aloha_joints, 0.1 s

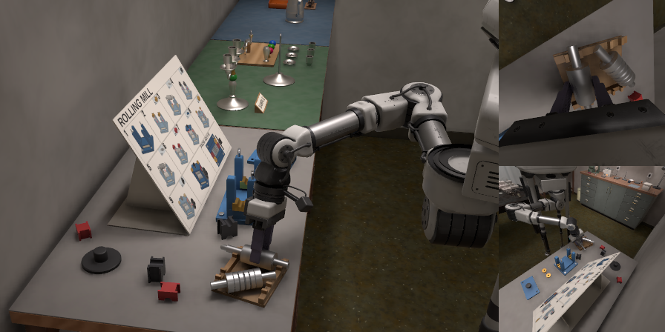R joints 74 98 -90 130 -72 68 -127, 601 23 36, 0 34 -94, -1 94 34, 38. Torso joints 606. Base. Camera 227 910 788, 36 -79 -49, -91 -42 1
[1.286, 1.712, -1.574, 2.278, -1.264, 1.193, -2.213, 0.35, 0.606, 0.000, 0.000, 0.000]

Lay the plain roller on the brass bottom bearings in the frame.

[1.290, 1.721, -1.548, 2.274, -1.240, 1.207, -2.215, 0.00, 0.606, 0.000, 0.000, 0.000]
